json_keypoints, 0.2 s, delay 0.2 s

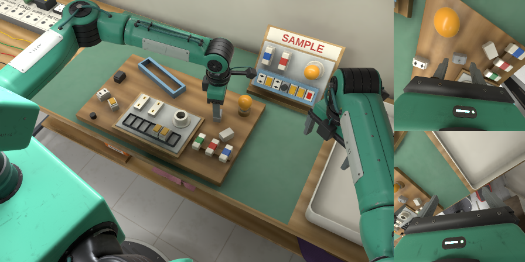R 604 -361 219, 0 1 -100, -28 -96 -1, 110. L 633 -15 84, 1 0 -100, -88 -47 -1, 54. Camera 68 -448 942, 43 40 -81, 64 -77 -4
{"right": {"points": [603.7, -361.8, 338.6, 621.7, -298.6, 218.9, 585.6, -423.5, 218.2]}, "left": {"points": [632.7, -15.3, 204.0, 600.7, -32.2, 83.8, 665.9, 2.5, 84.3]}}

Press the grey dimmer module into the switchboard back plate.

{"right": {"points": [603.7, -361.6, 338.6, 621.7, -298.5, 219.0, 585.5, -423.4, 218.3]}, "left": {"points": [632.5, -13.8, 171.5, 600.6, -30.7, 51.3, 665.8, 4.0, 51.8]}}
